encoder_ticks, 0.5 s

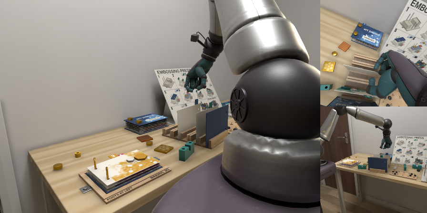R joints 40 38 -19 74 39 69 -54, 459 -358 180, -23 30 -92, 95 -12 -28, 14, tips 17 26 106, 17 67 108, 6 44 74, -10 40 66, -22 39 59. Torso joints 627. Base. Camera -23 296 298, 71 -67 -21, -69 -72 -3
2500,2479,1834,2887,2488,2832,1436,14,17,26,106,17,67,108,6,44,74,-10,40,66,-22,39,59,627,0,0,2048

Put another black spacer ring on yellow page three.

2673,2570,1884,2809,2555,2811,1070,12,17,28,106,17,66,107,6,44,75,-10,40,66,-21,39,59,626,0,0,2048
